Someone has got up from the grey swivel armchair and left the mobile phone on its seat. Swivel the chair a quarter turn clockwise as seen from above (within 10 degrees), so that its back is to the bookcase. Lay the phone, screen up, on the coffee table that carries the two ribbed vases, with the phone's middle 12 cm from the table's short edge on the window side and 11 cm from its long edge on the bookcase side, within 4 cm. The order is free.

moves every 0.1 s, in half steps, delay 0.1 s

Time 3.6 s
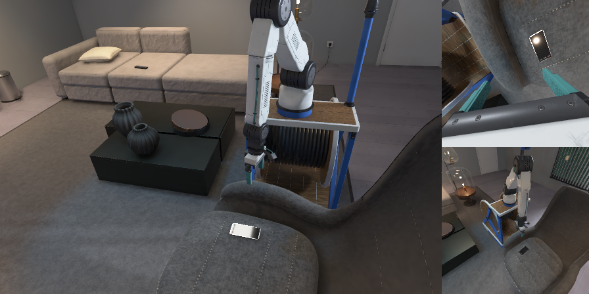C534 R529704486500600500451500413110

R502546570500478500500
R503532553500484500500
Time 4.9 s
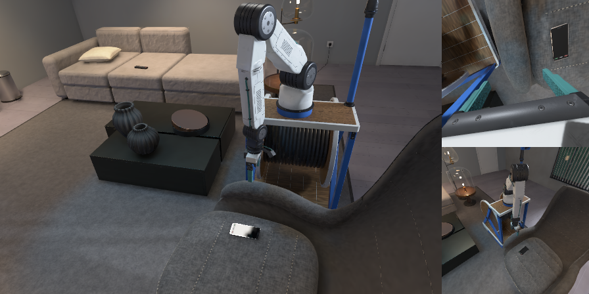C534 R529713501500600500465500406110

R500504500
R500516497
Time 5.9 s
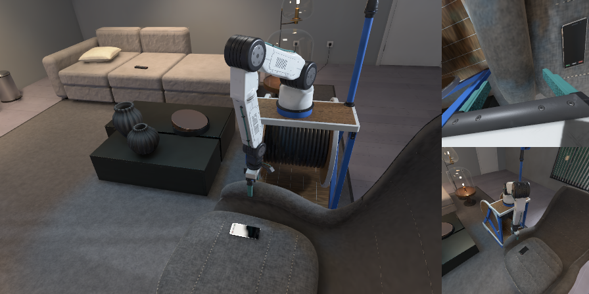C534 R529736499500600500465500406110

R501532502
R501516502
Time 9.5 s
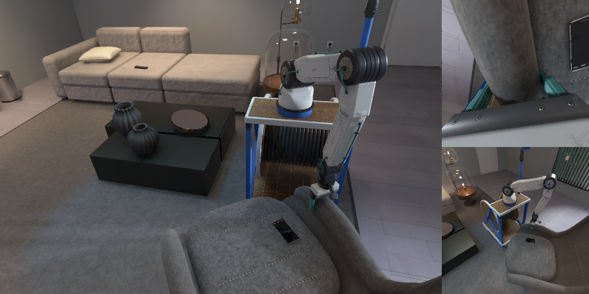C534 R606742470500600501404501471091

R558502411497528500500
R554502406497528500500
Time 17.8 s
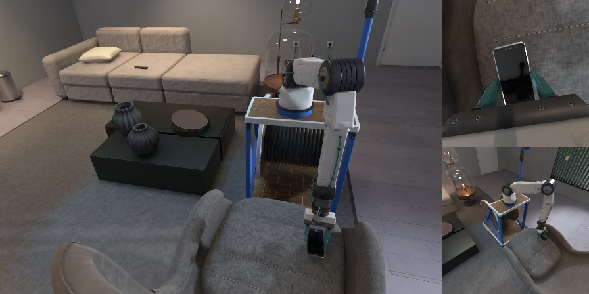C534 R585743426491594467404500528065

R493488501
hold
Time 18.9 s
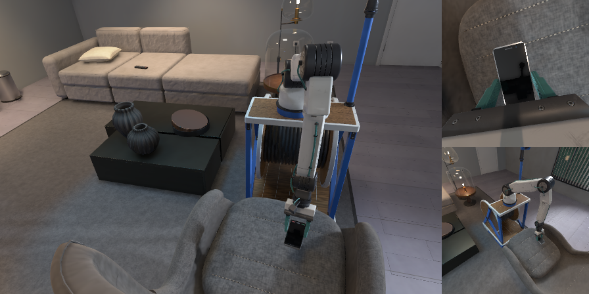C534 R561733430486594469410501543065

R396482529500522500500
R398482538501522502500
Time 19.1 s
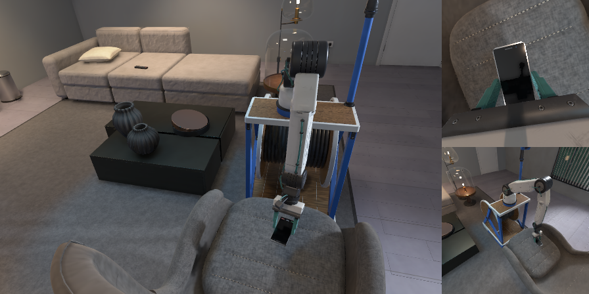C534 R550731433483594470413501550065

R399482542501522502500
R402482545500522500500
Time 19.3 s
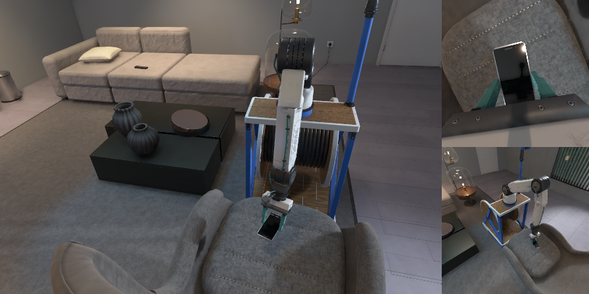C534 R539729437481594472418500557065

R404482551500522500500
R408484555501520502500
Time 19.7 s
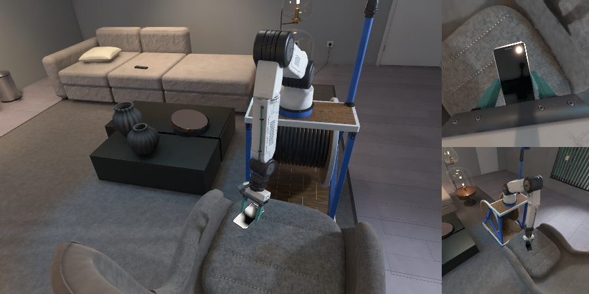C534 R517725449477594476428500570065

R415484567500522500500
R419484572501522502500
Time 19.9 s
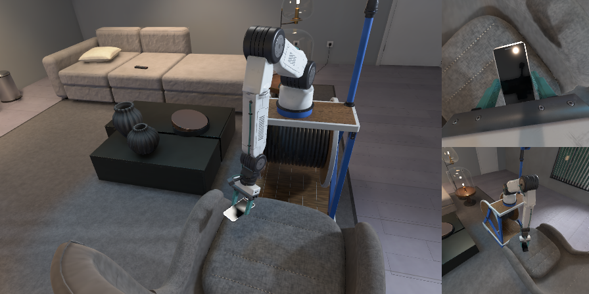C534 R508723456475594477435501576065

R422484575501522502500
R422486578500522500500
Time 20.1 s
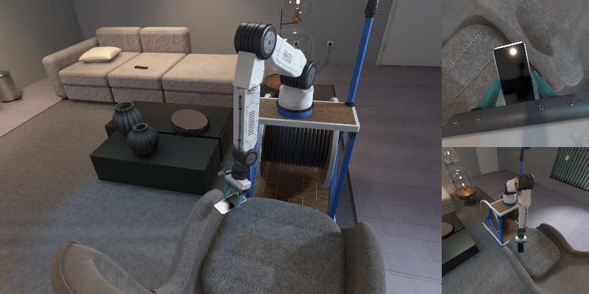C534 R499721464472594480441500581065

R423490579500522500500
R426496579500522500500
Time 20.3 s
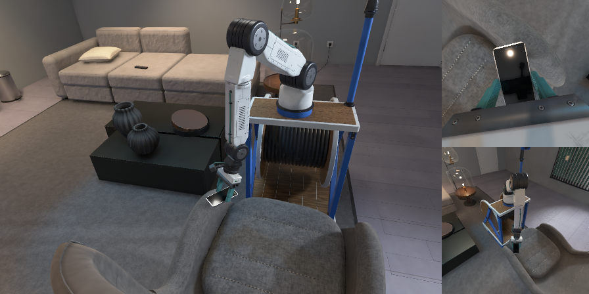C534 R490719473471594482448501585065

R425502578500522500500
R422506578500522500500
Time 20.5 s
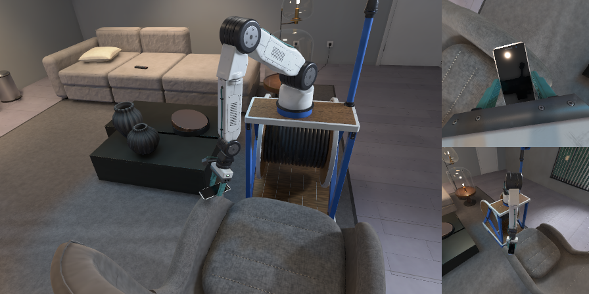C534 R482719482470594484456501590065

R422512578501522502500
R423518576501520502500
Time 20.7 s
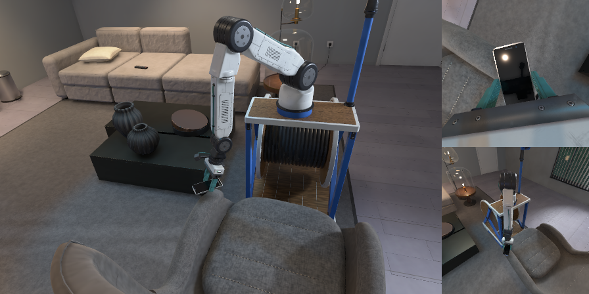C534 R473719491469594487463501593065

R425524575500520500500
R425530572500520500500
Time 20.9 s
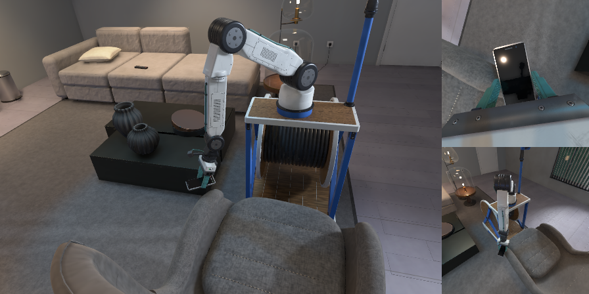C534 R464722499468594489470501596065

R425534572498518501500
R428538573498516501500
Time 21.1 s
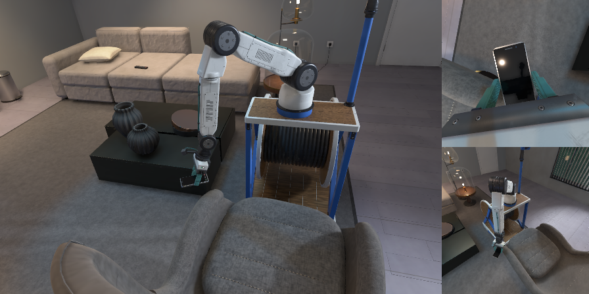C534 R456725507467594491478501597065

R429540571500516500500
R432542574500516500500
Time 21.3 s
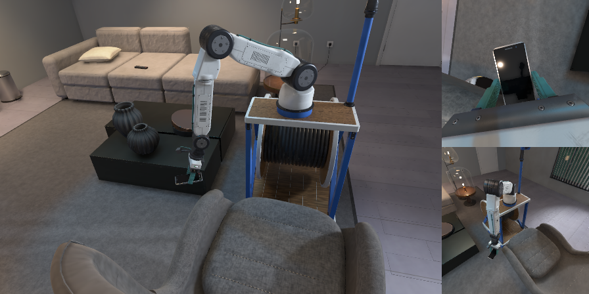C534 R448729515467594493484502599065

R437544577498516501500
R441544579498514501500
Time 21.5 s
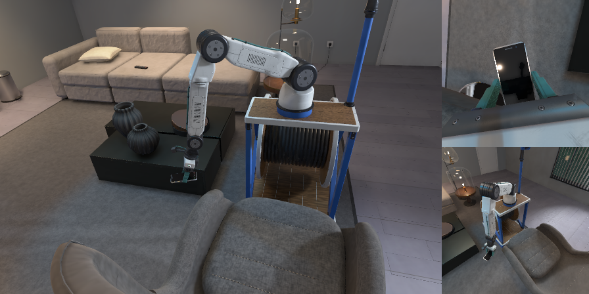C534 R441734524467594495490502599065

R445544584500514500500
R451544587500516500500
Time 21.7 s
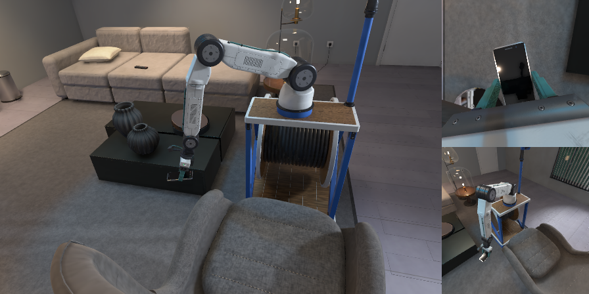C534 R434739533466594496495503600065

R455542589501516502500
R459542590501514502500
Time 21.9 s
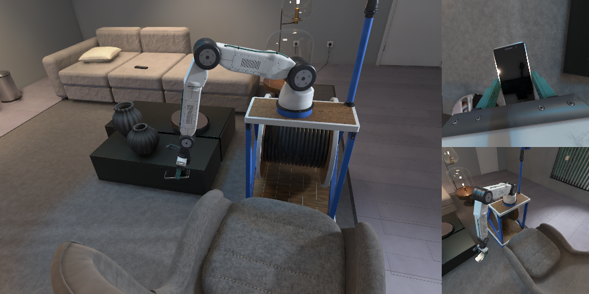C534 R429744543466594498501502600065

R462544594500514500500
R469544595498514501500
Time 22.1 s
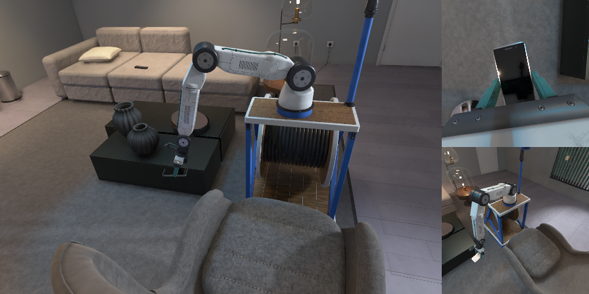C534 R424748553466594500507502600065

R474542599498514501500
R478542598500514500500
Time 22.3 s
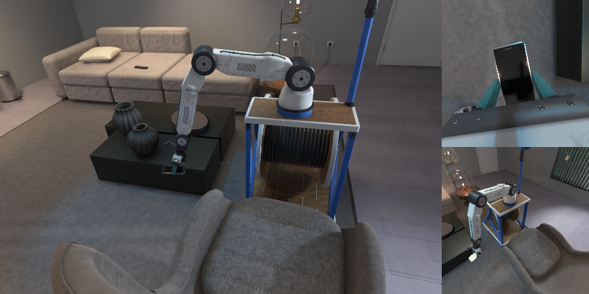C534 R421753564466594501512503599065

R483542599501514502500
R487540601501514502500
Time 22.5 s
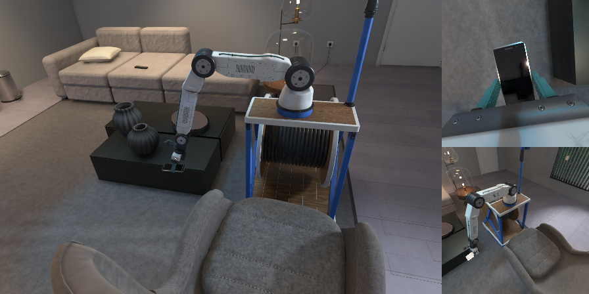C534 R419758575466594503518503598065

R492540602500514500500
R498542602502514499500
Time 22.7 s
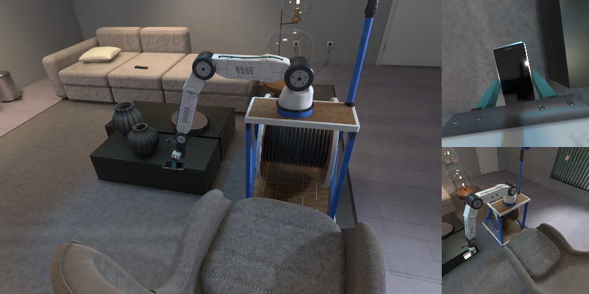C534 R417762586466594505523503597065

R502542604501514502500
R506540603501514502500
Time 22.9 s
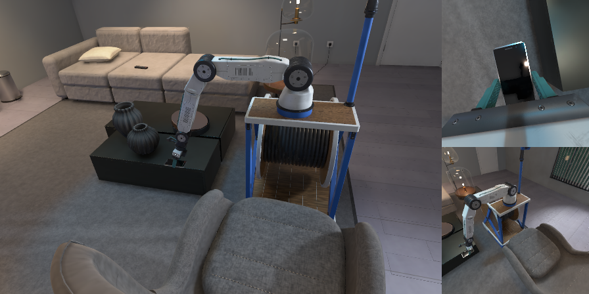C534 R417767597467594508528502596065

R512540603500514500500
R516540602500514500500
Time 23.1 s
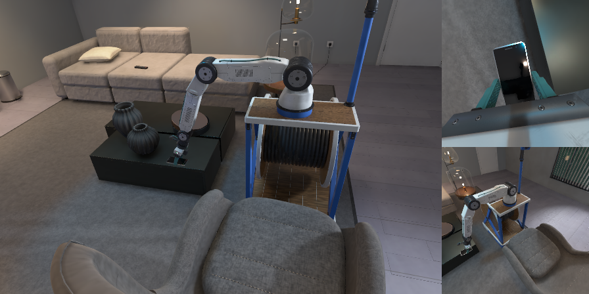C534 R418771609467594510533502594065

R519540602500514500500
R524538601501514502500
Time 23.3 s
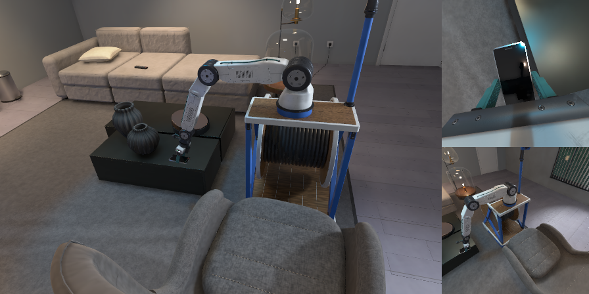C534 R420776620468594512539501592065

R529538601501514502500
R535540599500514500500
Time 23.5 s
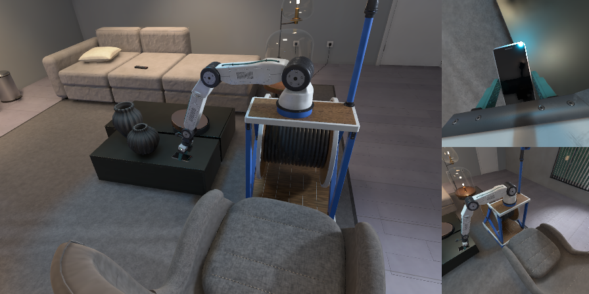C534 R423780631469594514544501590065

R540538595500514500500
R541536591502514499500
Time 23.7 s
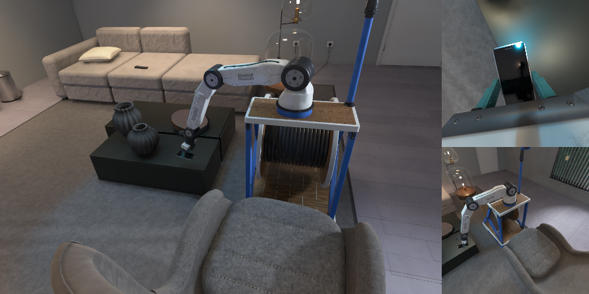C534 R427784642470594516549501587065

R542534585502512499500
R535526565503510500500
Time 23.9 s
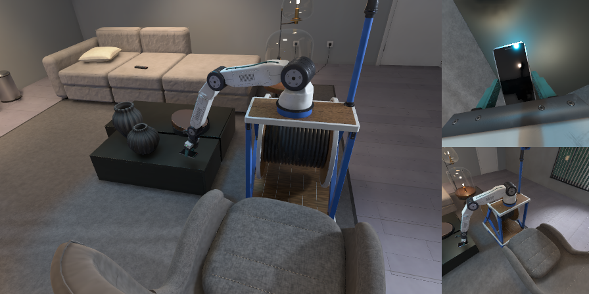C534 R432788652471594517553501585065

R525518544501506502500
R514510525500504500500
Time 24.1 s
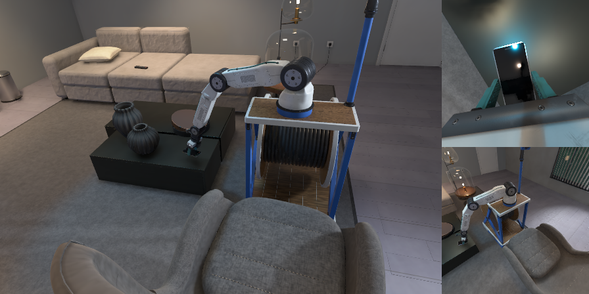C534 R435790658472594519556500583065

R506506510
hold
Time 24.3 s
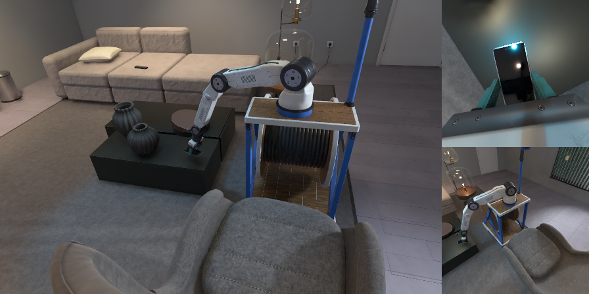C534 R437791660472594519557500582065

hold
hold
R496518501
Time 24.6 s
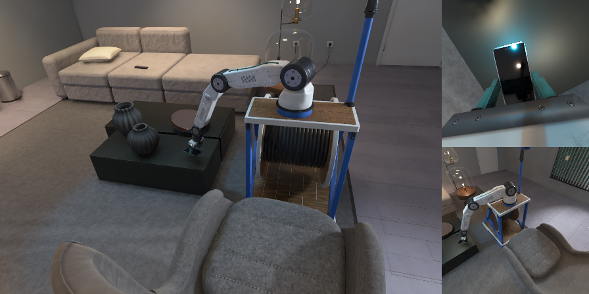C534 R437792660472594519557500582065

R493538501
R494552500
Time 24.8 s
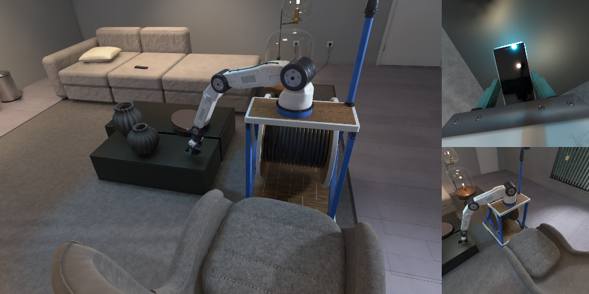C534 R436793660472594519557500582065

R494554500501498502500
R497544500
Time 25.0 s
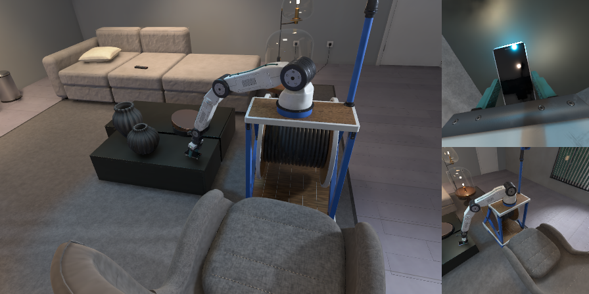C534 R436798660472594519557500582065

R499530498
R500520500
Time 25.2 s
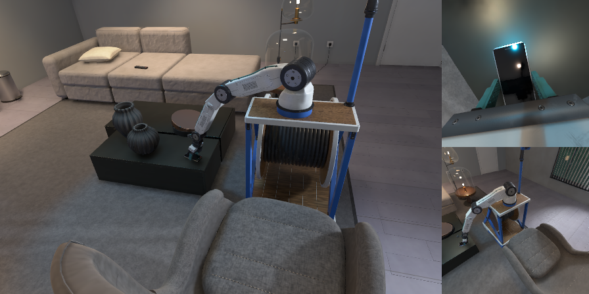C534 R435803660472594519556500583065

R500518500
hold
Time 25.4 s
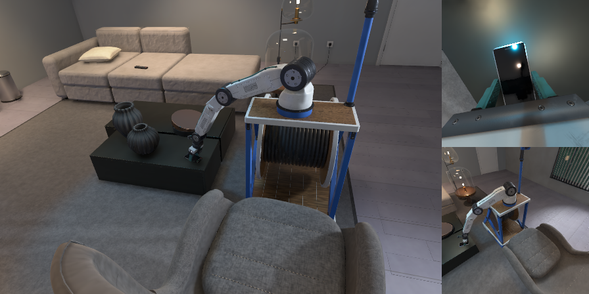C534 R436806660472594519556500583065

hold
hold
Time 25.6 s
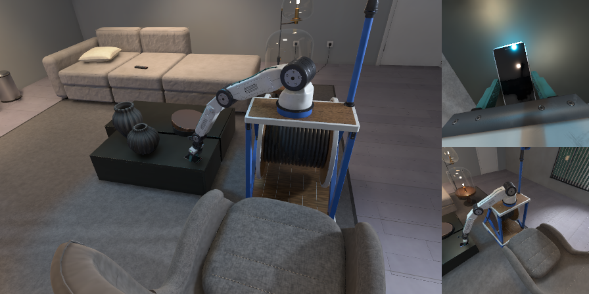C534 R435806660471594519556500583065

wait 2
R500506503
hold
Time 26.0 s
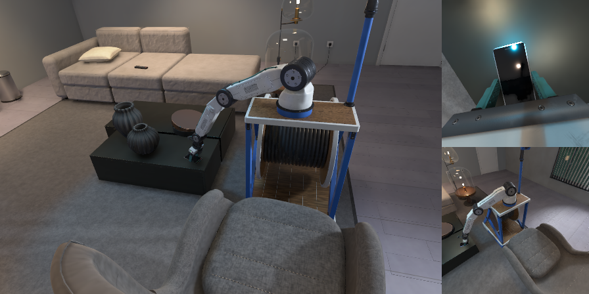C534 R435806660471594519556500583065

hold
R498506501
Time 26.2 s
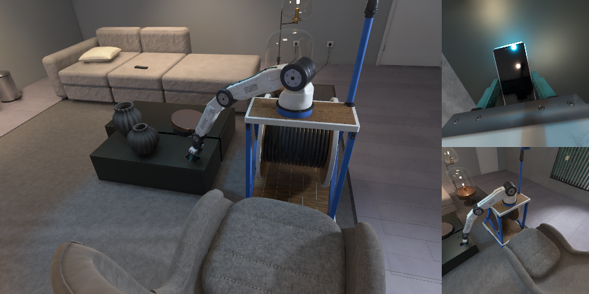C534 R435806660471594519556500583065

hold
R498506501500500500525
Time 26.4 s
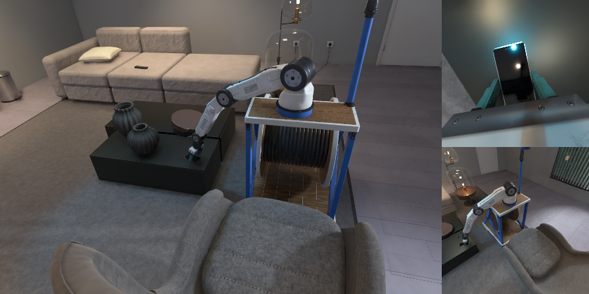C534 R435806660471594519556500583065

hold
hold
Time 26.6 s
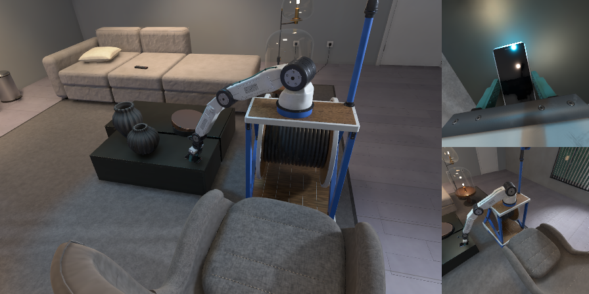C534 R435806660471594519556500583065

hold
hold
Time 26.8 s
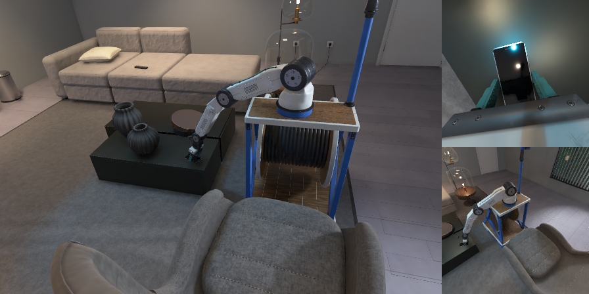C534 R435807660471594519556500583081

R501506502
R500502500
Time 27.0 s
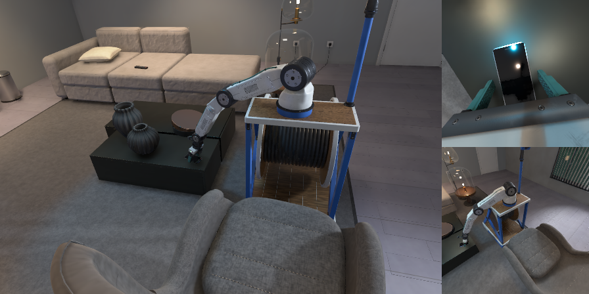C534 R435807660471594519556500583090

R498488501
R498466501500500500500
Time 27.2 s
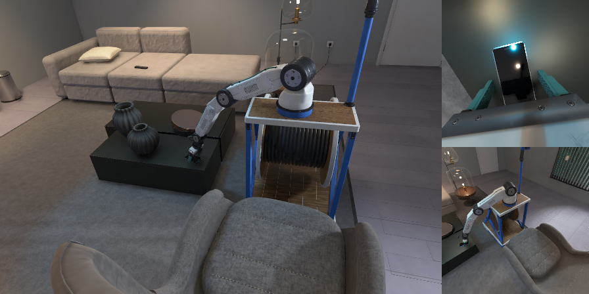C534 R435806660471594519556500583090

R502440499
R508420493
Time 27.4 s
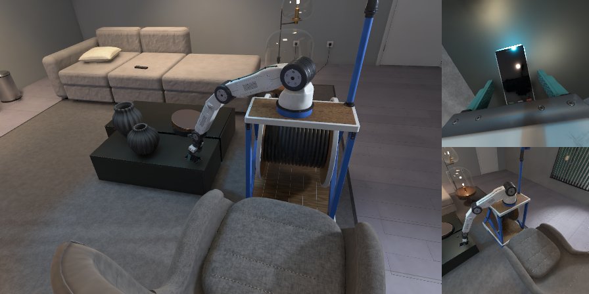C534 R435801660471594519556500583090

R518410487
R528408481
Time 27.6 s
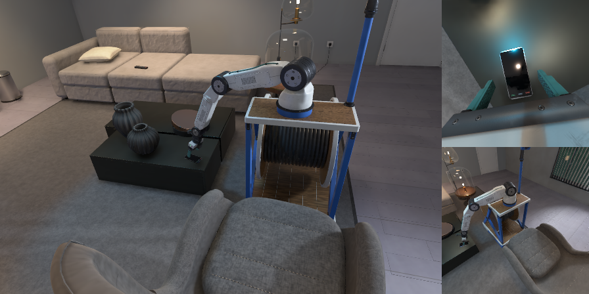C534 R437791659471594519556500583090

R534414478
R536424477
